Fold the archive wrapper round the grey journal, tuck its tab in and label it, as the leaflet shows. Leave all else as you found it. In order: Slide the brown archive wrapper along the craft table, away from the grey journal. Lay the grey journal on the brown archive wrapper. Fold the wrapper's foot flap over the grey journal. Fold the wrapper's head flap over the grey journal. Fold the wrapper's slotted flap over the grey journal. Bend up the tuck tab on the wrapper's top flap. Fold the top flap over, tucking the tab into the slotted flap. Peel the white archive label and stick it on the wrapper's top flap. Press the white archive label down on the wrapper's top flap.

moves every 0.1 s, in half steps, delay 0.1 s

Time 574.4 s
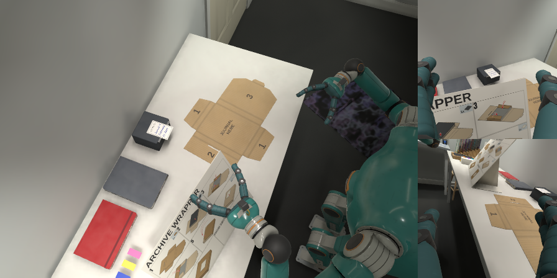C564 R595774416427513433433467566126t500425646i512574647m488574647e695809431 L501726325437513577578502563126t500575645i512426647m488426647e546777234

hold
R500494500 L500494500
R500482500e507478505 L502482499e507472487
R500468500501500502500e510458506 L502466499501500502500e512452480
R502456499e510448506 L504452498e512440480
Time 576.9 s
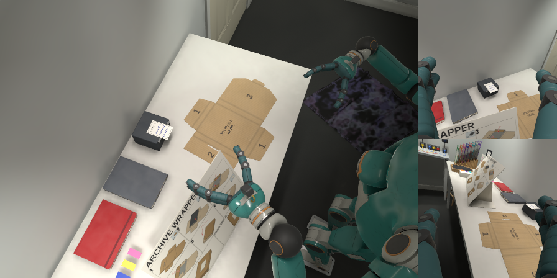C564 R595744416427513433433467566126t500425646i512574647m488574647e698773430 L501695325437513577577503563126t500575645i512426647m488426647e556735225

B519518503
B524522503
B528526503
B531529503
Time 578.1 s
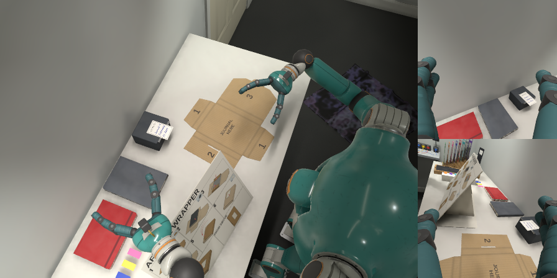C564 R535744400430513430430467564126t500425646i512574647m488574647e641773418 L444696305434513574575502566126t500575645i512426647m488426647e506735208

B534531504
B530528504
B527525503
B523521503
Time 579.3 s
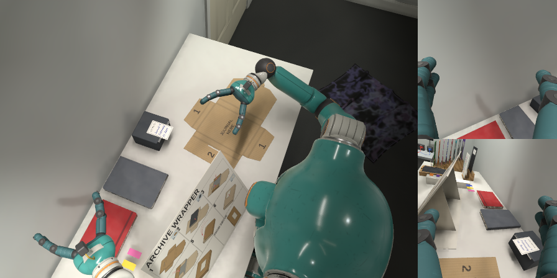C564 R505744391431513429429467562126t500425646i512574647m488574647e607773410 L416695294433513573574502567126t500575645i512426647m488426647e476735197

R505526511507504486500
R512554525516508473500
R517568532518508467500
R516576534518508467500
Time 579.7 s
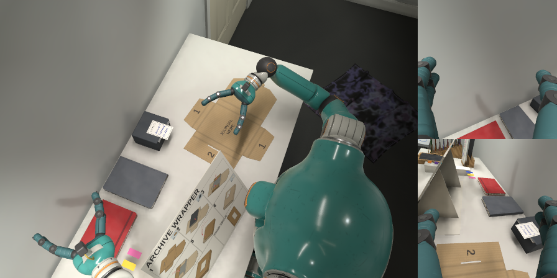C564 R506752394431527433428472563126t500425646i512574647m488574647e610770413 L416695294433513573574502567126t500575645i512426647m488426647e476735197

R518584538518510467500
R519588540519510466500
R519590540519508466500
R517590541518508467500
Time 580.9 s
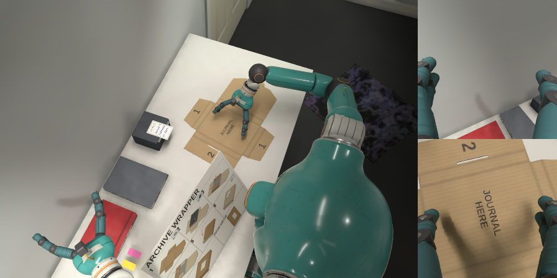C564 R516797415457582462429495570126t500425646i512574647m488574647e614756422 L416695294433513573574502567126t500575645i512426647m488426647e476735197

R499516498
R499532498
R499534498
R500528500
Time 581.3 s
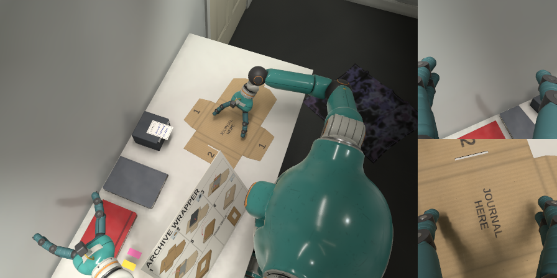C564 R516801415457582462429495570126t500425646i512574647m488574647e614758421 L416696294433513573574502567126t500575645i512426647m488426647e476735197

R500520500
R500514500
R500508500
hold
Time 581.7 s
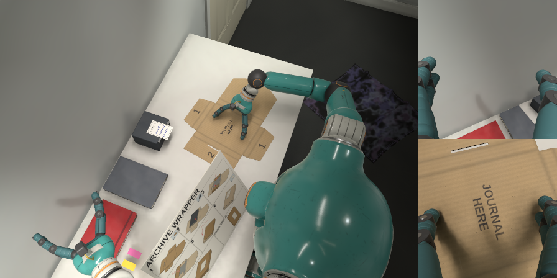C564 R515805415457582462429494570126t500425646i512574647m488574647e614760420 L416695294433513573574502567126t500575645i512426647m488426647e476735197

hold
hold
R500504500
R500508500
hold
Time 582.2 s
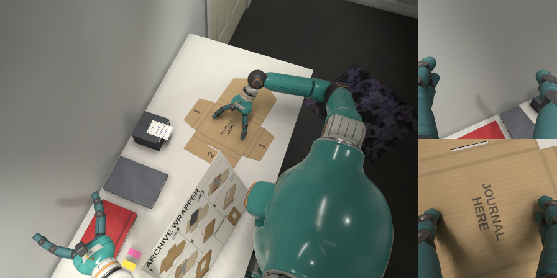C564 R515806415457582462429494570126t500425645i512574647m488574647e614760419 L416695294433513573574502567126t500575645i512426647m488426647e476735197

hold
R503504501
R507504510500498500500
R514504520500496500500
R518504529500494500500
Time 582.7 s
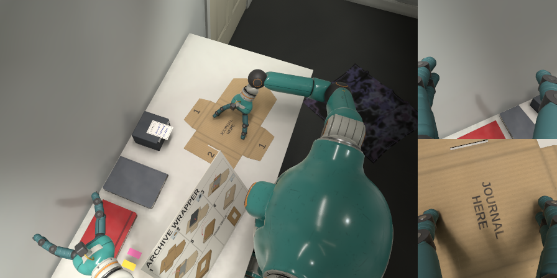C564 R516806416457582462428495569126t500424645i512574647m488574646e614760420 L416696294433513573574502567126t500575645i512426647m488426647e476735197

R520504533500494500500
R520504533500494500500
R520504533500494500500t500501501
R520504533502494499500t500502501
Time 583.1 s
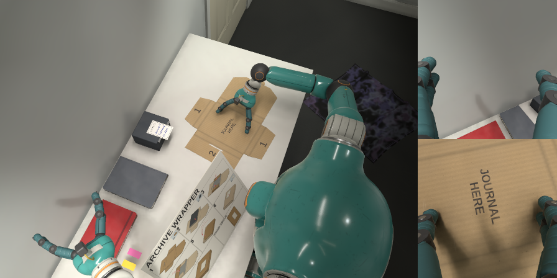C564 R520806422458581460425495566126t500424645i512574647m488575646e615758420 L416696294433513573574502567126t500575645i512426647m488426647e476735197

R519504531501494497500
R517504527500494500500
R516504524500496500500m500498501
R510504515
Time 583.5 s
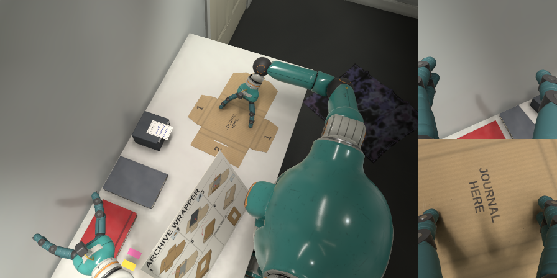C564 R524806428460582458422495563126t500424645i512574647m488575646e615756422 L416696294433513573574502567126t500575645i512426647m488426647e476735197

hold
Rt500502500m500497501
hold
R501504502504500498500
R501504502512500488500m500497501
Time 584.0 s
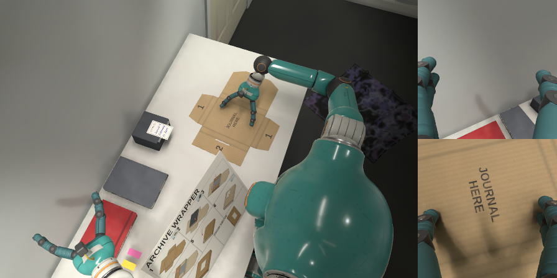C564 R524806429461582458422495562126t500424645i512574647m488575646e615756422 L416696294433513573574502567126t500575645i512426647m488426647e476735197

R500506500523498478500t500503501
R499506498527498474500
R499506498529500473500
R499506498527500474500t500502502m500496502
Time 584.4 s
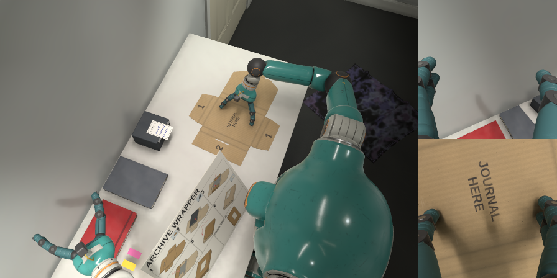C564 R524806429474593472421496561126t500425645i512574647m488575646e613751425 L416696294433513573574502567126t500575645i512426647m488426647e476735197

R500508500527500474500
R500508500529500473500
R500506500527500474500
R503506505519500480500
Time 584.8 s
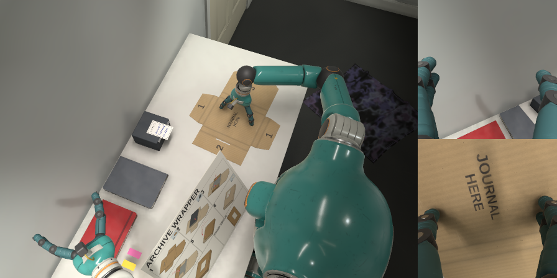C564 R524806429492599493421498561126t500425646i512574647m488575647e605748429 L416696294433513573574502567126t500575645i512426647m488426647e476735197

R507506510510498489500t500501500m500496501
R512506516
R513506523501498497500
R514506524t500501500
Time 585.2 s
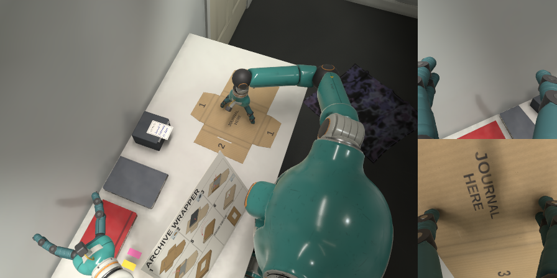C564 R525806432499600500420499560126t500425646i512574647m488574646e601747430 L416695294433513573574502567126t500575645i512426647m488426647e476735197

R513506523
hold
R505506506
hold
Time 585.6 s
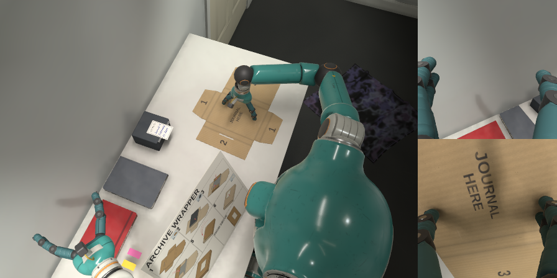C564 R527806435499600501419499559126t500425645i512574647m488574646e602746430 L416695294433513573574502567126t500575645i512426647m488426647e476735197

hold
Rt500501500m500497502
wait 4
Rt500500501
Rm500497501
hold
hold
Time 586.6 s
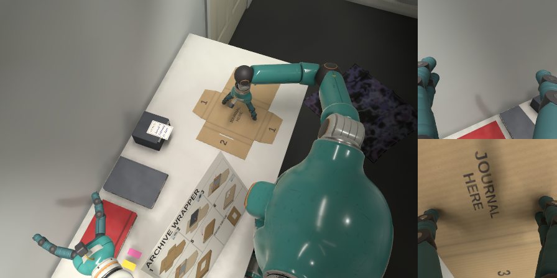C564 R527806435499600501419499559126t500425646i512574646m488573647e603746430 L416695294433513573574502567126t500575645i512426647m488426647e476735197

hold
Rm500497500 L500502504
L502504510501502497500
Rm500498500 L504510518500506496500
Rm500498501 L506514526500508491500
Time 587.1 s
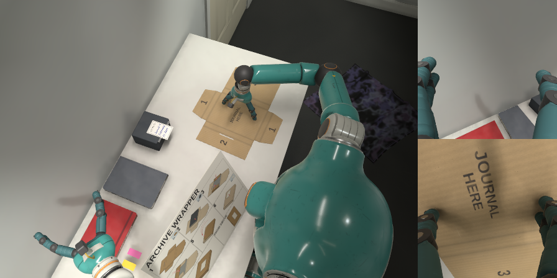C564 R527806435499600501419499559126t500425646i512574646m488573646e603746430 L416696295434513574575501566126t500575645i512426647m488426647e476735198

Rt500500499 L507520534501508488500e490494511
L512524543500510487500e486492513
L514528549499514485500e484494517
Ri500499501m500498501 L518534556500516482500e481494520
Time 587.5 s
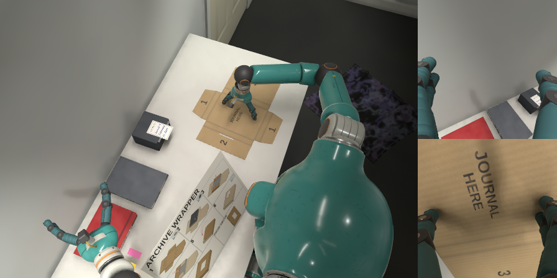C564 R527806435499600501420499559126t500425645i512574646m488574646e603746430 L418701304441519579579494561126t500575645i512426647m488426647e473734200

L523536562500516480500e480490523
L527540567498518477500e478488528
L533544569497520475500e479488530
L536550571496520473500e477486531
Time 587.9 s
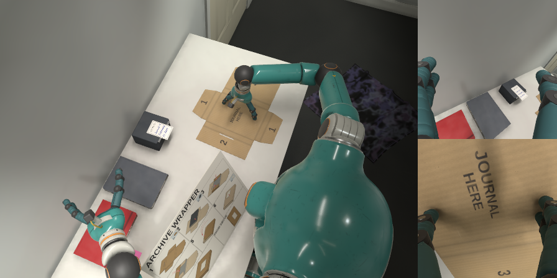C564 R527806435499600501419499559126t500425645i512574647m488574647e603746430 L424710317456528585584481550126t500575645i512426647m488426647e469733206

Rt500500501 L542552571494518474500e475482532
Ri500498500 L546554569491518471500e474478534
Rt500501501 L547556566490518469500e475476536
Rm500499501 L549556561488516470500e478472537
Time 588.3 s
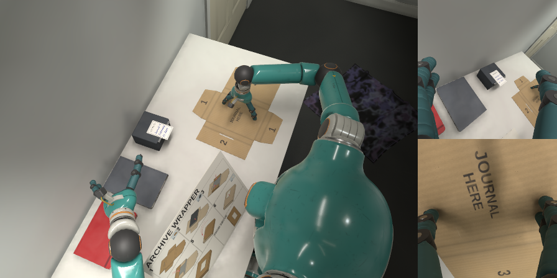C564 R527806435499600501420498559126t500425646i512574647m488573647e603746430 L434722333475540588585465540126t500575645i512426647m488426647e463729213

L551560556485514469500e478470537
L553562550485512469500e479466539
R503506501 L549566543481510469500e480466538
L545562534480508472500e483462539
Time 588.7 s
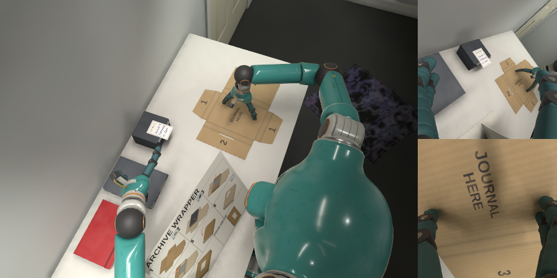C564 R527806435499600501420499559126t500425646i512574646m488574647e603746430 L446736344494553585578450536126t500575645i512426647m488426647e458722221

L539564526478504473500e486460535
L535566517476500472500e487460537
Rm500499500 L527562509475498476500e489456534
Rt500500499 L519560502476496478500e493456532
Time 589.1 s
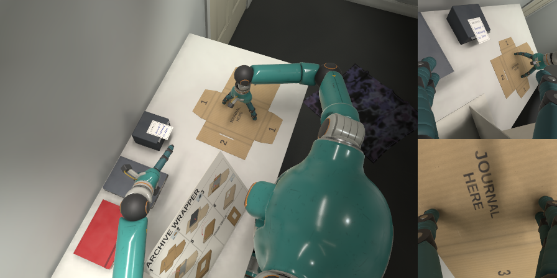C564 R527806435499600501420499559126t500425646i512574646m488574647e603746430 L454750349508566575567441544126t500575645i512426647m488426647e455714230

L511556495476492478500e494454529
L506552488475488481500e496454529
L499550483475486485500e499456527
Ri500498501 L491542480477486489500e502456523
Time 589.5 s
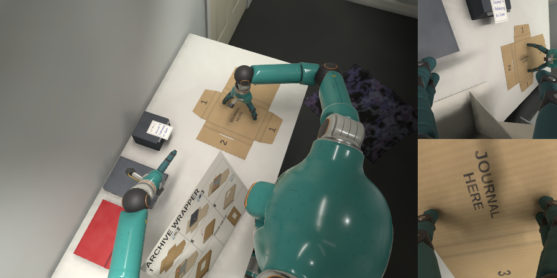C564 R527806435499600501420499559126t500425645i512574646m488574646e603746430 L457762346514577563554441560126t500575645i512426647m488426647e454704236

L484538475478484491500e504456522
L480534472480482490500e503458521
Rt500500501 L476526472481482493500e506460517
Ri500498501 L475524470482482495500e505466515
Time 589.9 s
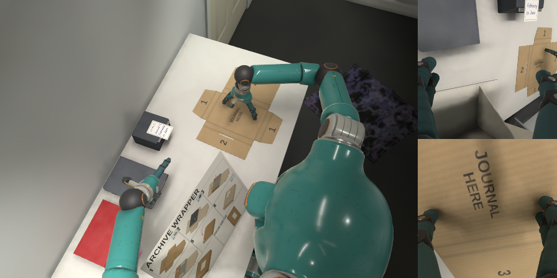C564 R527807435499600501420499559126t500425645i512574646m488574646e603746430 L453771340513584552541448575126t500575645i512426647m488426647e454695241

L471514472485482496500e508464512
L473516471488482497500e506470513
Rt500501500 L473508475488484499500e508470507
L475510476488486499500e506476508
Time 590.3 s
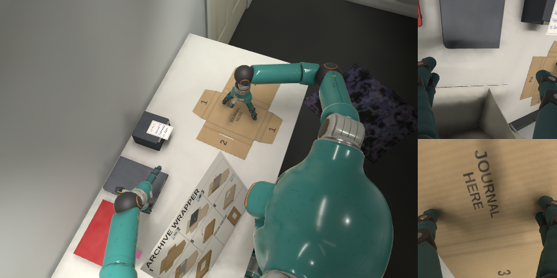C564 R527807435499600501420499559126t500424646i512574647m488574646e603746430 L447774334509589544529455585126t500575645i512426647m488426647e456687244

L477502480493488499500e507478506
L482504482494490501500e505484502
Rt500501501m500498501 L485500487496492502500e504486505
L492502493497496499500
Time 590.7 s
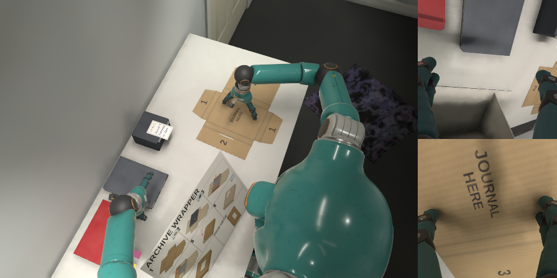C564 R527806435499600501420499559126t500425645i512574647m488574646e603746430 L442775329506592540521460589126t500575645i512426647m488426647e457683245

L495500498498498501500
Ri500498501
L501500502500500500500
Rt500501500
hold
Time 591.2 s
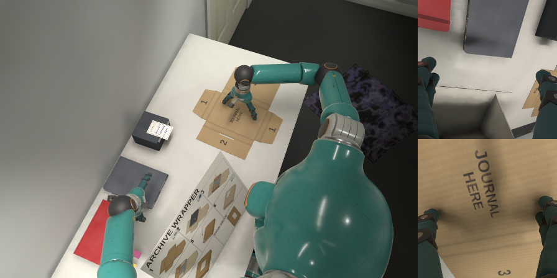C564 R527806435499600501420499559126t500425646i512574647m488574647e603746430 L441775328505592539520461590126t500575645i512426647m488426647e457682245

Rt500500499i500499500m500499500
Ri500499500m500499500
Ri500499500m500499500
Ri500500501m500499500
Rt500500501
hold
Ri500499500m500499501
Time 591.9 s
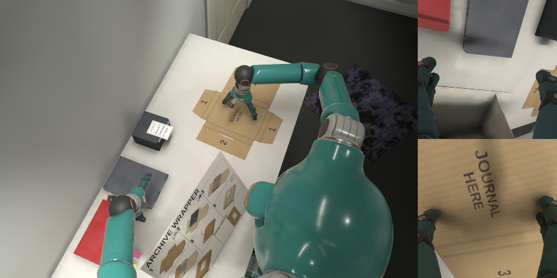C564 R527806435499600501420499559126t500424645i512575647m488575646e603746430 L441775328505592539520461590126t500575645i512426647m488426647e457682245

hold
hold
R500490500t500501500 L496506506496494500500
R499474498i500499500 L494510512492486497500
R490468494497496499500t500505502i500496502m500496502 L492512517490484498500
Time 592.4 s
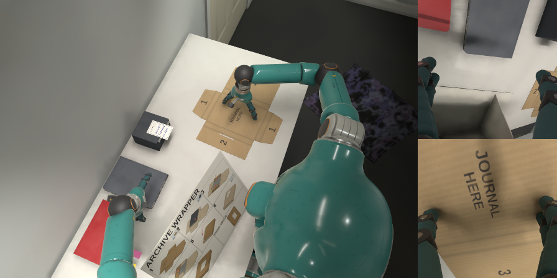C564 R527806435499600501420499560126t500425646i512574646m488574647e603745430 L441776329504592538518462591126t500575645i512426647m488426647e457682246

R477472484498494501500t500510504i500492503m500492503 L492514517490484498500
R456480468498494501500t500502501i500498501m500498501 L492518517490482498500
R435482451496492502500t500508502i500493502m500493502 L491518518490482498500
R428482446496492500500t500498498i500503499m500503499 L490518520490484498500
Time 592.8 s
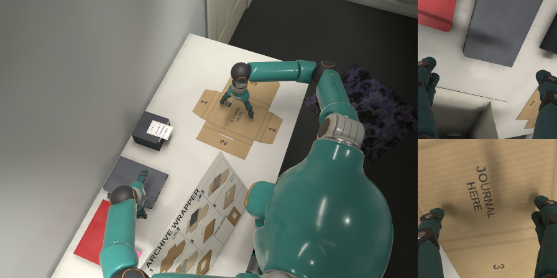C564 R522800431499600499418500557120t500432648i512569649m488569649e598745431 L439779332502595531506468595126t500575645i512426647m488426647e458681255

R428482446496492500500t500504501i500497501m500497501 L490518520490484498500
R427480444496492502500t500495497i500503498m500503498 L490520520490484498500
R424476443496492502500t500500498i500500498m500500498e421492493 L490520520490484498500
R423476441496492502500e419486492 L491520522490484498500
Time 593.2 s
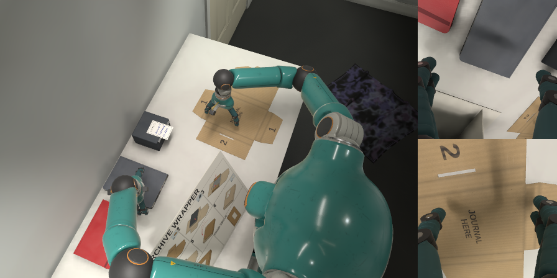C564 R506795419499600496414501551118t500433648i512568649m488568649e580749430 L437783336500597524493476597126t500575645i512426647m488426647e458683265

R421476440496492502500t500503499i500498499m500499499e417490484 L491520522490484498500
R423478439496492502500i500497499m500497499e417484484 L490524520490484498500
R422474442497492504500t500503499i500496499m500496499e419478479 L488518521492484497500
R423476441495492503500i500496500m500496500e419488470 L490520520490484498500
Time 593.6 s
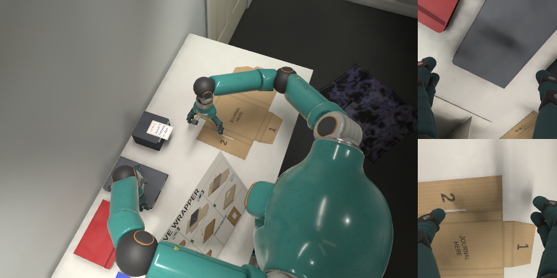C564 R489790406498600494411501546115t500434646i512566647m488567647e562746427 L434787341499599517481483597126t500575645i512426647m488426647e459687274

R424476443495492503500t500504501i500496501m500497501e420490463 L490518520490482498500
R427480444496492502500t500514502i500489502m500489502 L490520520490484498500
R428476446497492504500t500503500i500496500m500496500 L490516520490484498500
R433478448496492502500m500498499 L491516518490484498500
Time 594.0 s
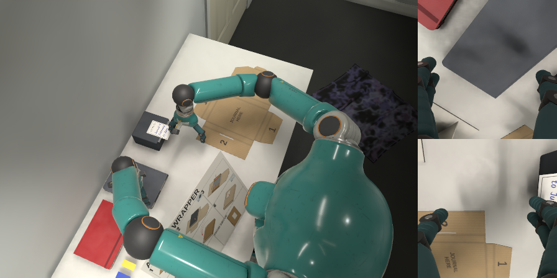C564 R472784393497600490408501540104t500440646i512560647m488561648e544743419 L432791345499600509469491594126t500575645i512426647m488426647e461693283

R435480451496492502500t500499500i500499500m500499500 L492516515493484499500
R440482453496492502500t500499499i500500499m500499499 L492514515491484500500
R451484461497492504500t500505500i500495500m500496500 L493512512490484498500
R472492478t500515500i500488500m500488500 L497508508495490498500
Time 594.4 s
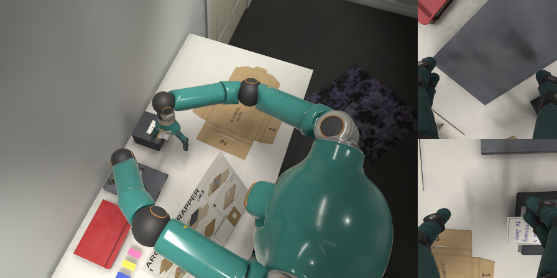C564 R458780382497599488406502534099t500442646i512557647m488557647e530738409 L430794349500600502457498590126t500575645i512426647m488426647e463700291

R490498494t500499500i500501500m500501500 L500502504
hold
hold
R500500500 L499516503
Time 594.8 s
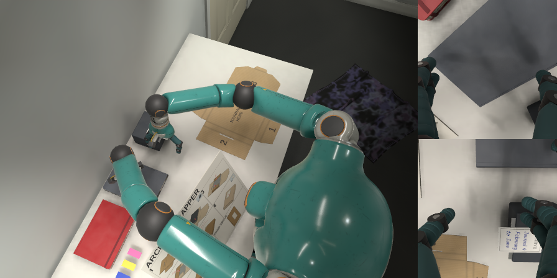C564 R454779379496599487405501533092t500445646i512554647m488554647e527737406 L430795350500600500453501588126t500575645i512426647m488426647e465703294

L499532507
L501534506
L499522503
L500516500500498500500
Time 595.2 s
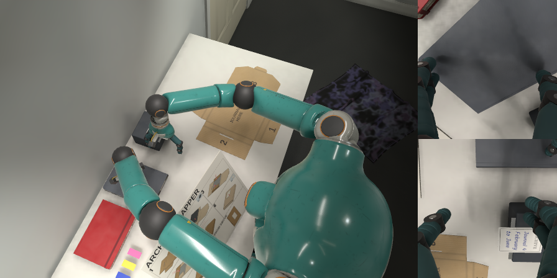C564 R454779379496599487405501533098t500442646i512557647m488557647e527737406 L429800351500600499453501588126t500575645i512426647m488426647e465708295

L500514500
hold
hold
hold
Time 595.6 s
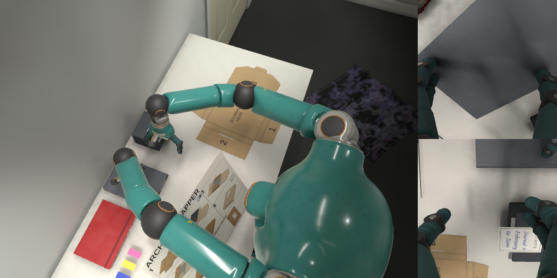C564 R454779379496599487405501533098t500442646i512557647m488557647e527737406 L429803351500600500452501588126t500575645i512426646m488426646e466710296

L500504500
L500508500
L504510498
L514512496500498500500
L527512492500494500500
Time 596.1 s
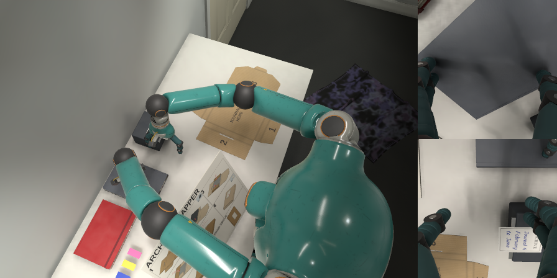C564 R454779379496599487405501533098t500442646i512557647m488557647e527737406 L430803351500600500452500588126t500576645i512425646m488425646e466710296

L540514490500492500500i500501501m500501501
L543514488500492500500t500498501i500502501
L545514488502492499500t500497501m500502501
L547512487501490497500t500495502m500501500
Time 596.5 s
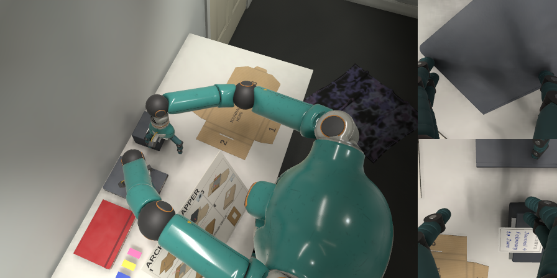C564 R454779379496599487405501533098t500442646i512557647m488557647e527737406 L437804349499600499447500585126t500579644i512424646m488426647e465704295

L544510486499492498500
L541510485496492497500t500491504i500500499
L538510486496492497500t500489505i500499500
L533512486496494497500t500488505
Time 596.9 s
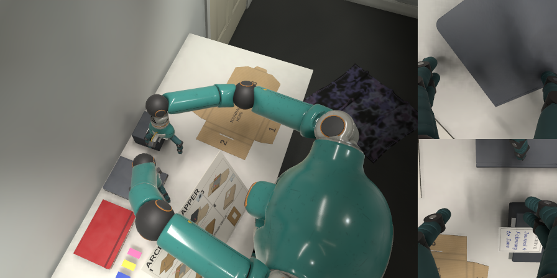C564 R454779379496599487405501533098t500442646i512557647m488557647e527737406 L445804347499600501441498581126t500581643i512427647m488427647e465698293

L522510490496496495500t500487506
Lt500486506
L508510494t500485506
Lt500484506
Lt500495502m500499500
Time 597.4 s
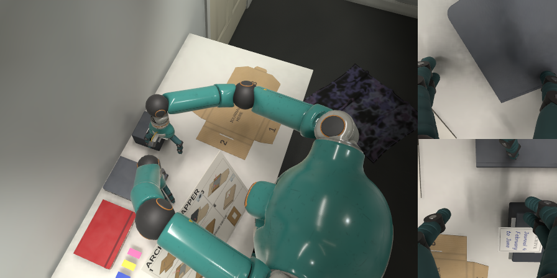C564 R454779379496599487405501533098t500442646i512557647m488557647e527737406 L448804346498600502439497579126t500580643i512425647m488427647e466695293

Lt500500499i500496498m500495498
Lt500509493i500486492m500486492
Lt500517488i500478486m500478486
Lt500518485i500477484m500477484
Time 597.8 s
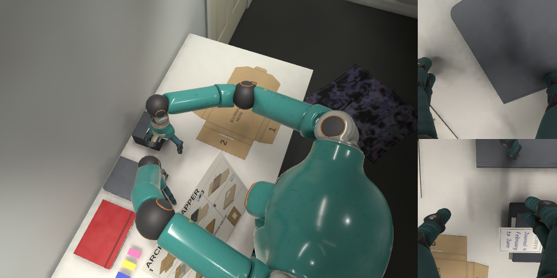C564 R454779379496599487405501533098t500442646i512557647m488557647e527737406 L448805346499600501439499579126t500586639i512418643m488418643e466695293

Li500484488m500483488
hold
hold
hold
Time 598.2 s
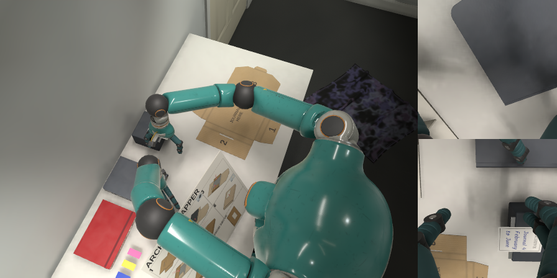C564 R454778379496599487405500533098t500442646i512557647m488557647e527737406 L449806346500600500439501579126t500602626i512399629m488398629e465696294

L500488500500512500500
L500476500501522502500i500501500
L500478500499528503500t500499501m500501501
L500488500499532503500t500500501m500501500
